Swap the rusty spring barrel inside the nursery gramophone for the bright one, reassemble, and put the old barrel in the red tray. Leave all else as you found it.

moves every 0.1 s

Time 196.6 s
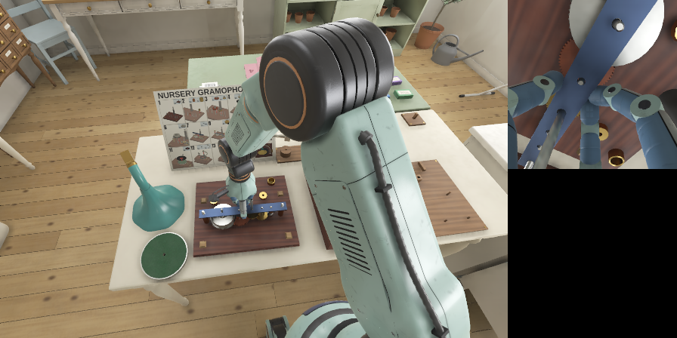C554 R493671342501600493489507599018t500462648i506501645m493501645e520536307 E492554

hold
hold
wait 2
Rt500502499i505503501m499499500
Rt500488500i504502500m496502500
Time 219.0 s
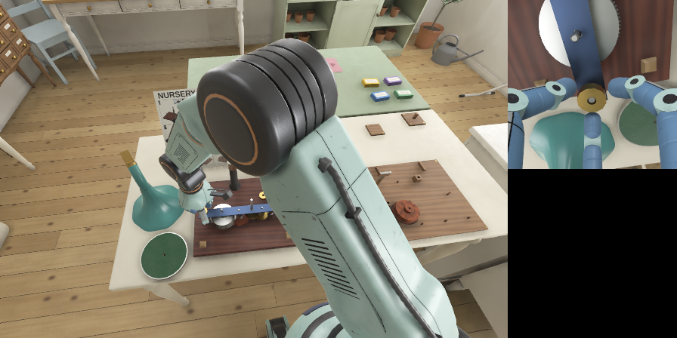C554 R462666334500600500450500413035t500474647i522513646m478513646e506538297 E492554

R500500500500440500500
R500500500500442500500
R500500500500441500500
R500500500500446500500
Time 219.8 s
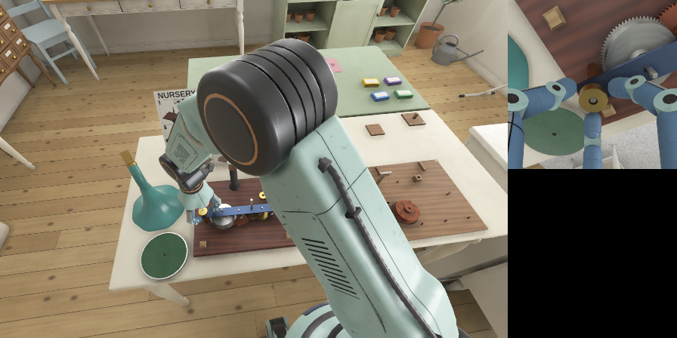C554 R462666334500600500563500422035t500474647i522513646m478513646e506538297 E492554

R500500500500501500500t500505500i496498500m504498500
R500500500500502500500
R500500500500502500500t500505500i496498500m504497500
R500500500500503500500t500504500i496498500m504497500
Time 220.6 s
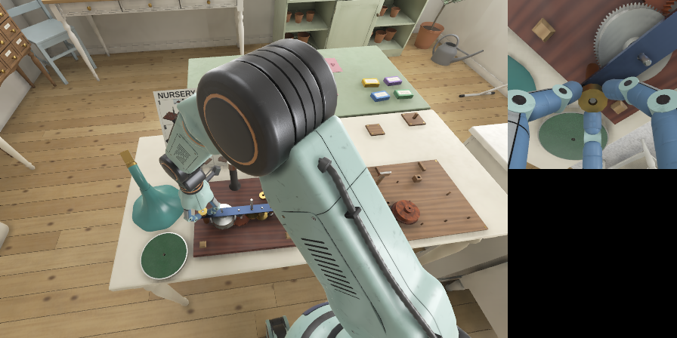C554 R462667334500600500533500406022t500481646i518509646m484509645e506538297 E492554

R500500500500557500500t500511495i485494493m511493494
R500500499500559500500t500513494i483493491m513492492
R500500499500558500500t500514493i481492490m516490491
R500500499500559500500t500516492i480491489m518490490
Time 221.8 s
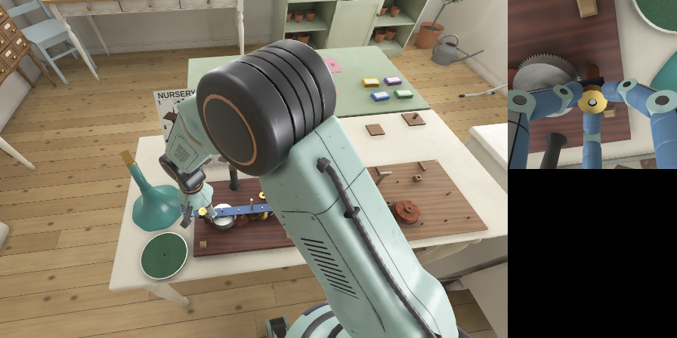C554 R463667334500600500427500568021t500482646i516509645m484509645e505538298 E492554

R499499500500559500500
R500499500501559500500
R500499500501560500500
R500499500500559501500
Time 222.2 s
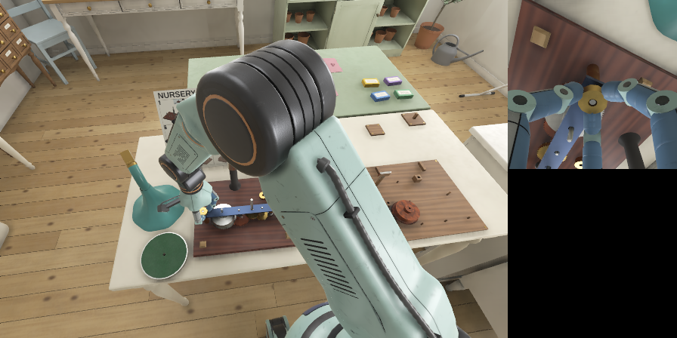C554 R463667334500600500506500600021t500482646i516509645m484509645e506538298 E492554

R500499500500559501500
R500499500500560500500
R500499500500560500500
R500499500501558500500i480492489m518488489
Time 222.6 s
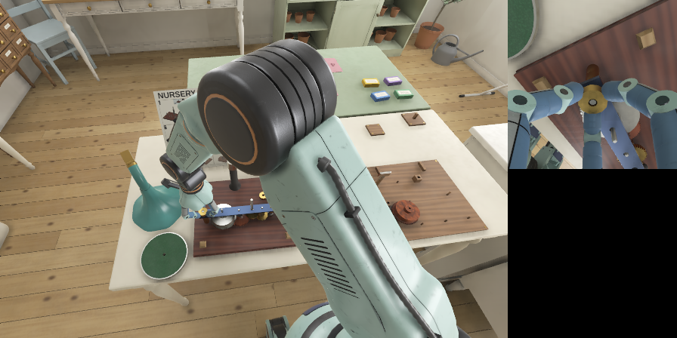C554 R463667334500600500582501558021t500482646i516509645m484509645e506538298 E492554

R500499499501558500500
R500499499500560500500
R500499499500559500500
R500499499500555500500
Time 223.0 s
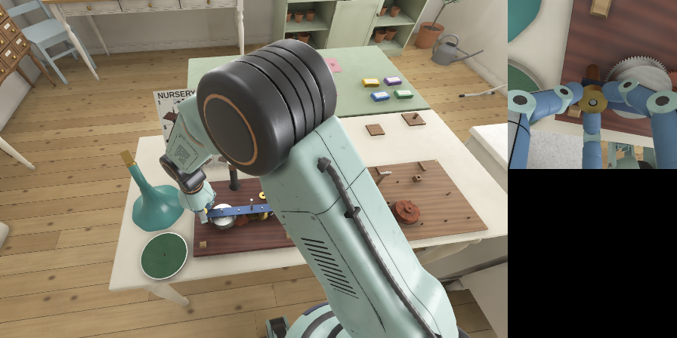C554 R462667334500600500596500473021t500482645i516510645m484509645e506538297 E492554

R500499499500534500500
R500499499500512500500
hold
hold
Rt500511495i485493492m514492492
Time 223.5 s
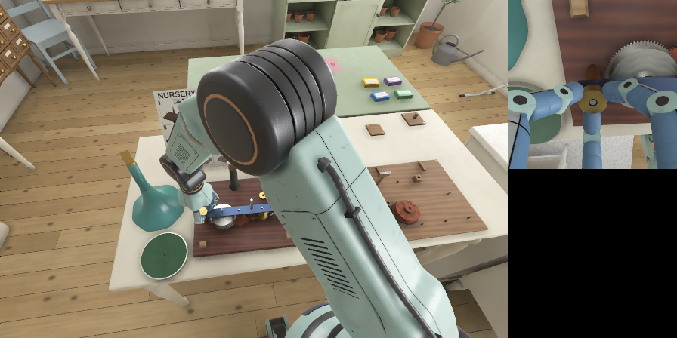C554 R462667334499600500589501454021t500482646i516510645m484509645e506538298 E492554

R500499499500497500500t500504499i495498498m505497498
R500499499500495500500t500499500i501500500m499500500
R500499499500490500500t500497500i502501500m497502500
R500499499500471500500t500496500i503502500m497502500
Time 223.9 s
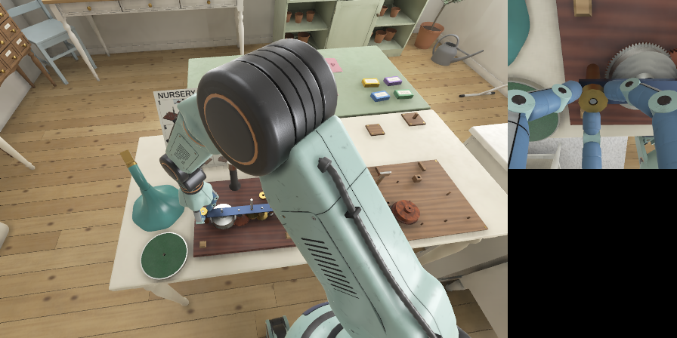C554 R462667334499600500592501461025t500480646i518511646m482509646e506538298 E492554

R500500500500451500500
R500500500500443500500t500499500
R500500500500441499500t500498500i501501500m498501500
R500500500500441499500t500498500i502500500
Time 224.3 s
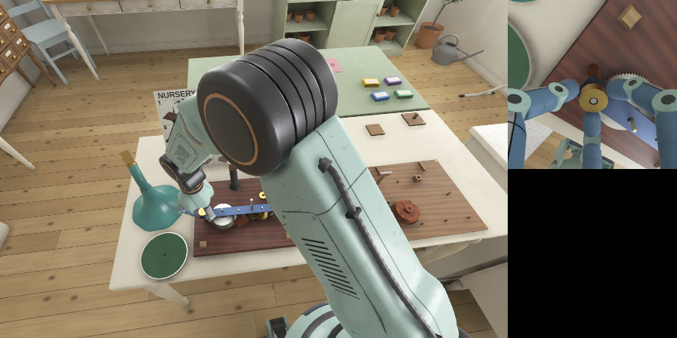C554 R462666333500600500592500539030t500477646i520512646m480511646e506538297 E492554

R500500500499441500500m498502500
R500500500499440500500i501500501m499501501
R501500500500441500500m499501501
R500500500500440500500t500499500
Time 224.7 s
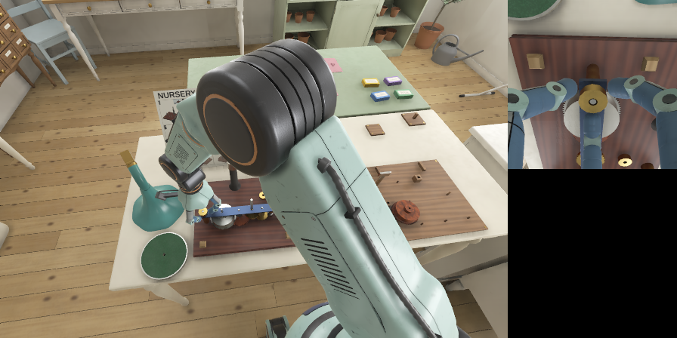C554 R463667333500600500528500596034t500475646i522512647m478513646e506538297 E492554

R500500500499440500500
R500500500499442500500
R500500500500442500500
R500500500500441500500
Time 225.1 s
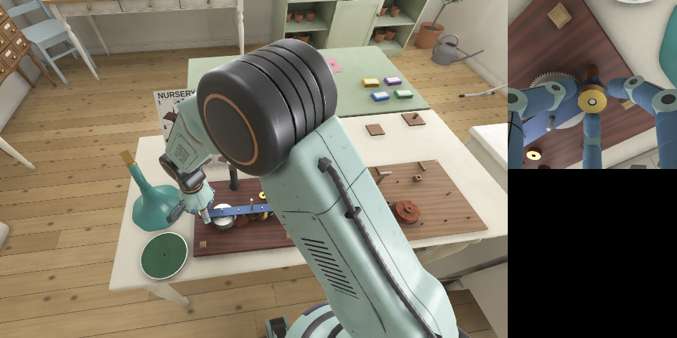C554 R462666333500600500442500581035t500474646i522512647m478513647e506538297 E492554

R500500500500441500500
R500500500500441500500
R500500500500441500500
R500500500499441500500
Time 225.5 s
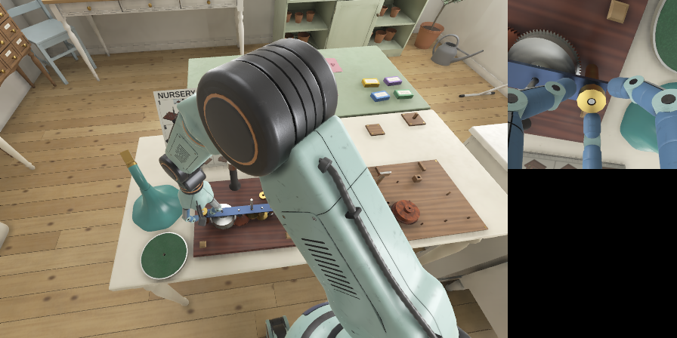C554 R463666333500600500401500517035t500474646i522512647m478513647e506538297 E492554

R500500500499441500500
R500500500500440500500
R500500500500440500500
R500500500500440500500
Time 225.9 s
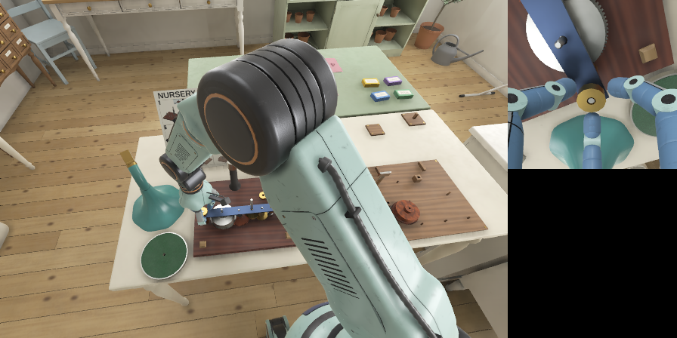C554 R462666333500600500432500426035t500474646i522512647m478513647e506538298 E492554

R500500500500441500500
R500500500500441500500
R500500500500440500500
R500500500500441500500
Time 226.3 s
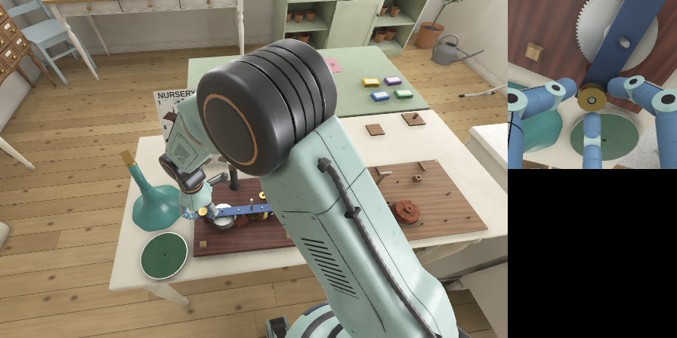C554 R463666333500600500515500401035t500474646i522512647m478513647e506538298 E492554

R500500500500445500500
R500500500500466500500
hold
R500500500500498500500
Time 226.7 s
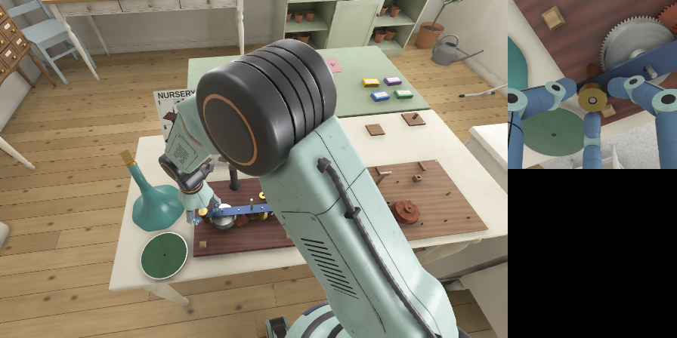C554 R462667333500600500563500422035t500474646i522512647m478513647e506538298 E492554

hold
hold
R500500500500502500500t500504500i495497500m504498500
hold
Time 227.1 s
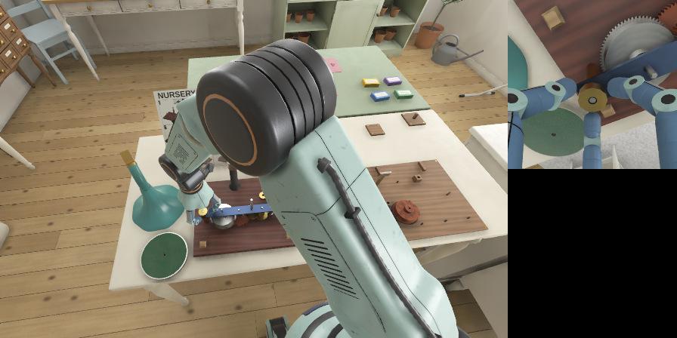C554 R462666333500600500563500422033t500475646i521512647m478512647e506538297 E492554

R500500500500502500500t500504501i495497500m505498500
R500500500500503500500t500504500m504498500
R500500500500505500500t500501499i496498498m502499499
R500500500500510500500t500505497i490495495m508495496
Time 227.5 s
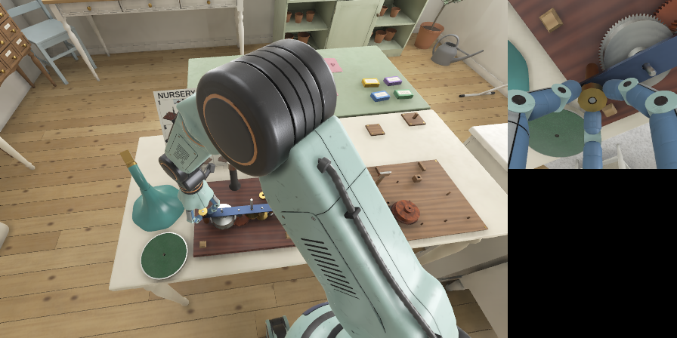C554 R463666334500600500559500419025t500479647i518510647m483510647e506538297 E492554

R500500500500528500500t500510495i484492491m513492492
R500500500500548500500i484492491m513492492
R500500500500557500500t500511495i484492491m514492492
R500500500500559500500t500512495i482491490m515491492
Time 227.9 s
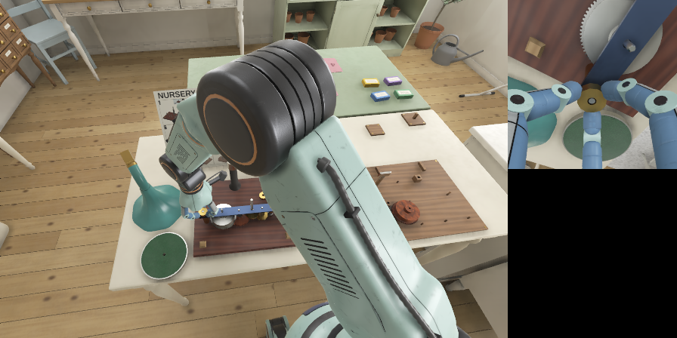C554 R463667333500600500502500400021t500480645i516509646m484509645e506538298 E492554

R500500500501560500500t500514494i480490489m517491491
R500500500501559500500t500514493i479489488m518490489
R500499500500558500500
R500500500500559500500
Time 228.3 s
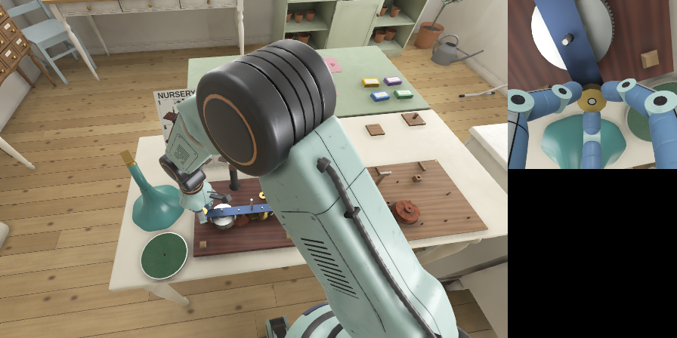C554 R462667334500600500424500435021t500481645i516509646m484509645e506538298 E492554

R500500499500560500500
R500499499500559500500
R500499499500558500500
R500500499500560500500
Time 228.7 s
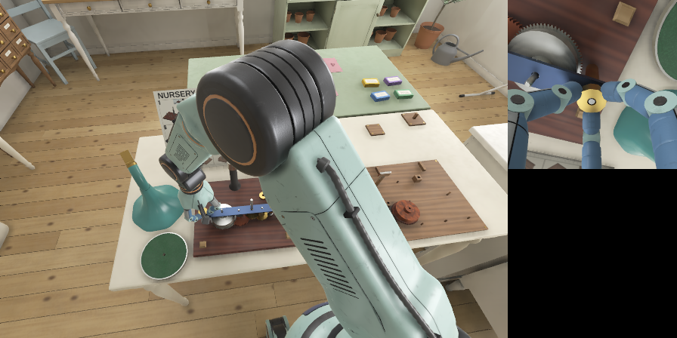C554 R462667334500600500402500518021t500481645i515509646m484508645e506538298 E492554

R500500499500560500500
R500499499500558500500i481488488m519491489
R500499499500559500500
R500500499500560500500
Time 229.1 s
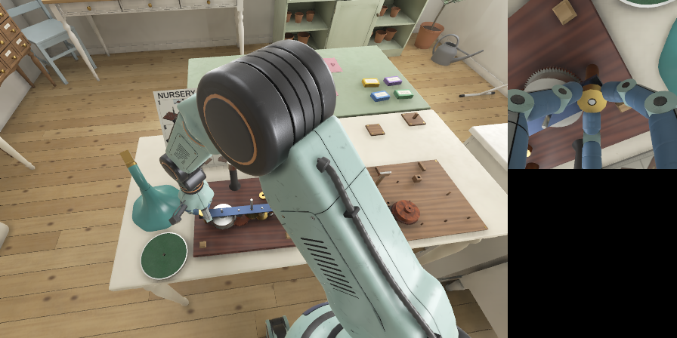C554 R463667334500600500443500582021t500481645i515509646m484509645e506538298 E492554

R500500499501558500500
R499499499501558500500
R499499499500560500500
R499500499500559500500
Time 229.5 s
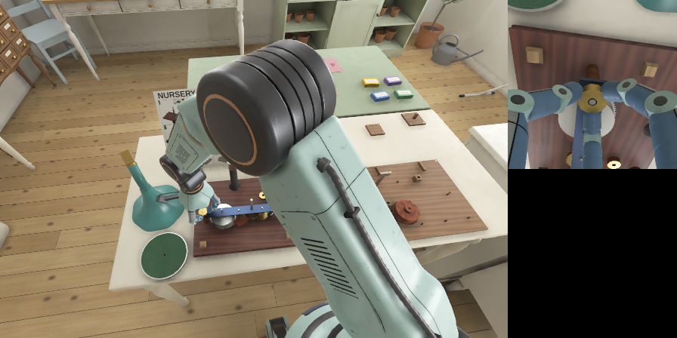C554 R463667334500600500539500592021t500481645i516509646m484509645e505538298 E492554

R499500499500559500500
R499499499500559500500
R499499500500559500500
R499500500500560500500
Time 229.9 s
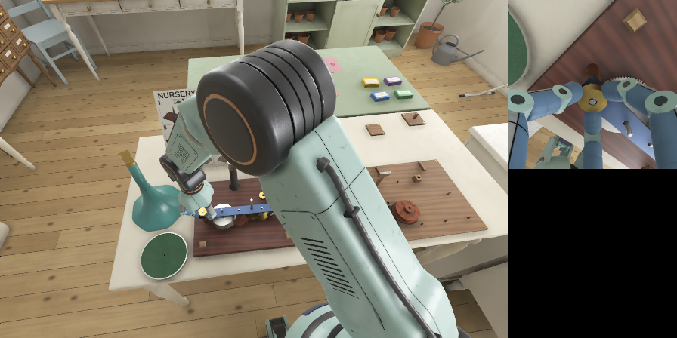C554 R463667333500600500596500527021t500481645i516509646m484510645e505538298 E492554

R499499500501558500500
R499499500501555500500
R499500500500534500500
hold
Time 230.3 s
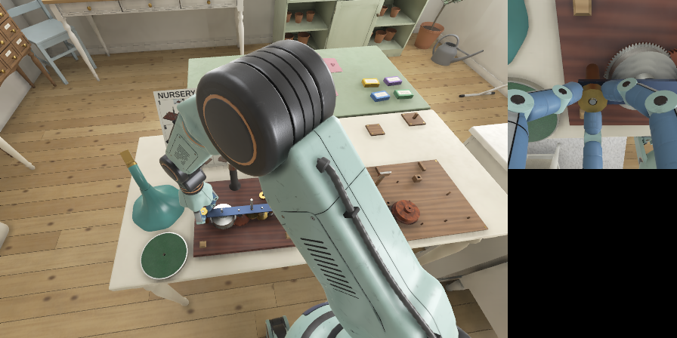C554 R463667334500600500590500456021t500481645i516509646m485509645e505538298 E492554

R500499500500502500500
Rt500513494i479488487m518490490
hold
Rt500510496i483491491m514493493
R500499500500499500500t500503499i494497498m505497498
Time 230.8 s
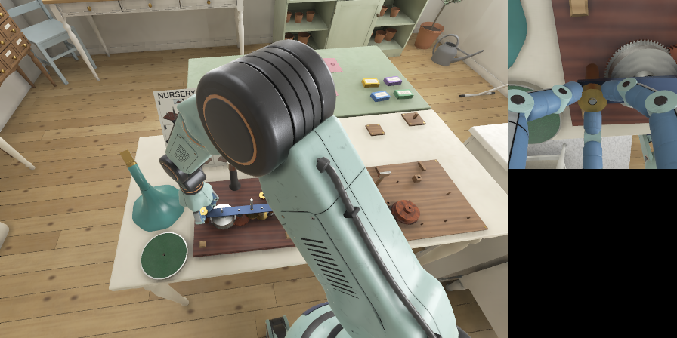C554 R463667333500600500589500455021t500481645i516509646m484509645e505538298 E492554

R500500500500498500500t500499500i501500500m499501500
R499500500500496500500t500497500i503501500m497502500
R500500500500490500500t500497499i503502499
R500500500500471500500
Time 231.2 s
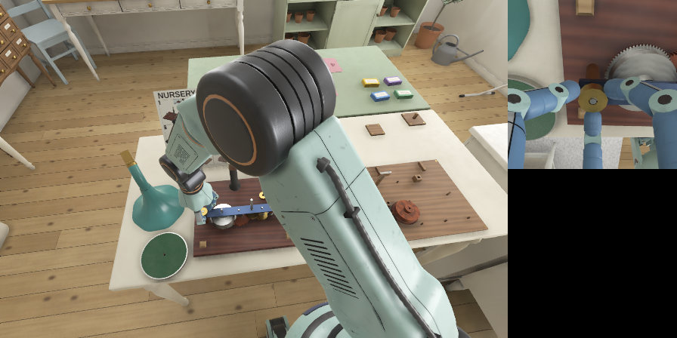C554 R463667334500600500595500468028t500478645i519510646m482511645e505538298 E492554

R500500500500452500500m499501500
R500500500499444500500t500498501i503502500m497501500
R500500500499442500500i503502501m497501501
R500500500500442500500t500498502m497501501
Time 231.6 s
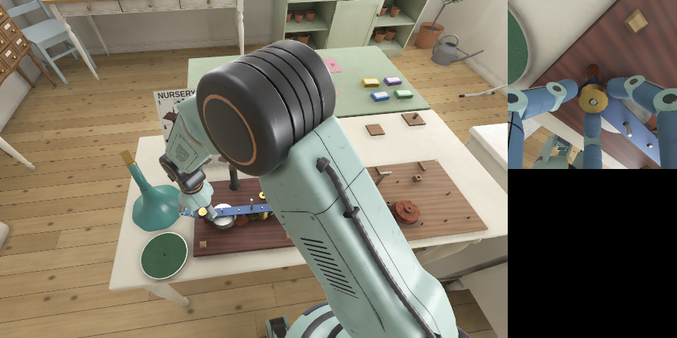C554 R462667334500600500587500549033t500476646i522512646m479512646e505538298 E492554

R500500500500442500500t500498501m498501501
R500500500500441500500
R500500500499441500500
R500500500499442500500
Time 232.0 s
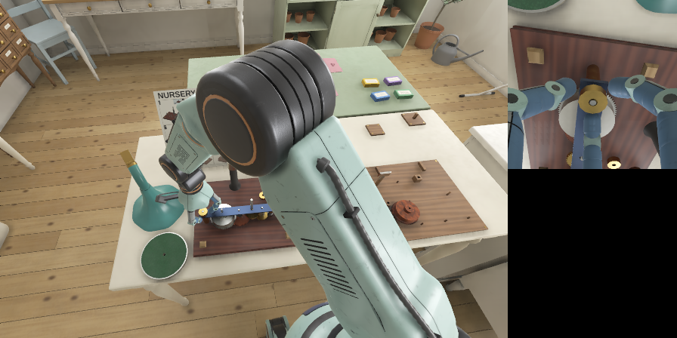C554 R462667333500600500517500598036t500474646i523513647m478513647e505538298 E492554

R500500500500442500500
R500500500500441500500
R500500500500442500500
R500500500499441500500
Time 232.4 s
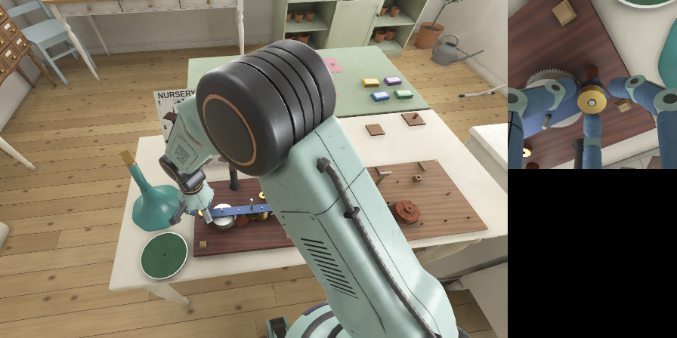C554 R462667333500600500435500576036t500474646i523513647m478513647e505538298 E492554

R500500500499442500500
R500500500500442500500
R500500500500442500500
R500500500500442500500
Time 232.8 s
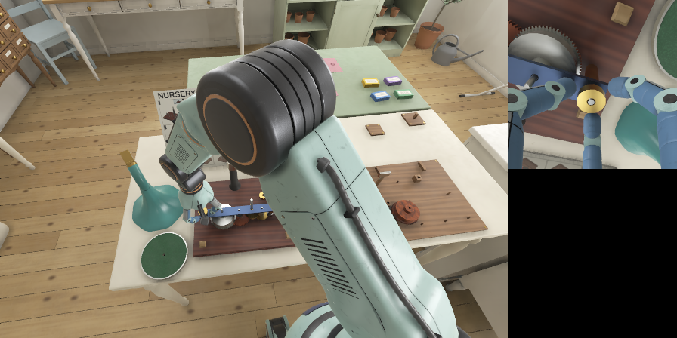C554 R462667334500600500400500498036t500474646i523513647m478513647e505538298 E492554

R500500500500441500500
R500500500500442500500
R500500500500441500500
R500500500500441500500
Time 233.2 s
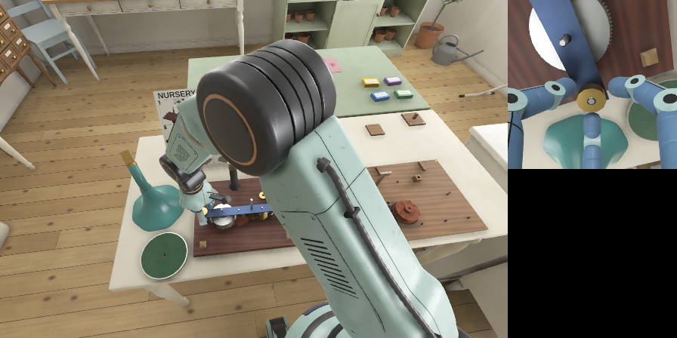C554 R462667334500600500437500422036t500474646i523513647m478513647e506538298 E492554

R500500500500445500500
R500500500500465500500
R500500500500488500500
hold
